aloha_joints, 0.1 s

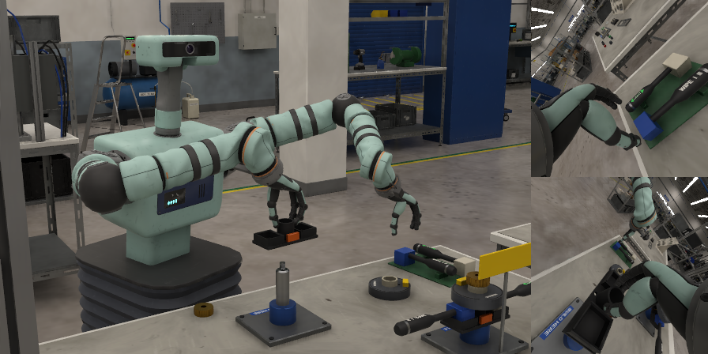R joints 92 59 -61 107 126 -74 13, 451 -47 211, 0 1 -100, 23 97 1, 28, tips 13 16 104, 18 57 105, 3 58 105. L joints 101 77 -102 107 108 -111 165, 494 380 96, 0 0 -100, -22 -98 0, 62, tips 13 -2 104, 18 -77 105, 3 -77 105. Torso joints 254. Base. Camera 1329 -1125 638, -64 74 -23, 76 65 -1
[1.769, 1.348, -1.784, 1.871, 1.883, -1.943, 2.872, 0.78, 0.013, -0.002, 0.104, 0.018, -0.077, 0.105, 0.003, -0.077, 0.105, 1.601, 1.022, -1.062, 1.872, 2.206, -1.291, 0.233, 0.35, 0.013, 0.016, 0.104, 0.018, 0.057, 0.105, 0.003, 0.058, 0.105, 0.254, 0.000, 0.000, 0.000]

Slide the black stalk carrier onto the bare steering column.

[1.768, 1.349, -1.784, 1.870, 1.882, -1.943, 2.871, 0.78, 0.013, -0.002, 0.104, 0.018, -0.077, 0.105, 0.003, -0.076, 0.105, 1.562, 1.079, -1.055, 1.838, 2.213, -1.304, 0.193, 0.17, 0.014, 0.033, 0.100, 0.017, 0.046, 0.102, 0.003, 0.052, 0.102, 0.254, 0.000, 0.000, 0.000]
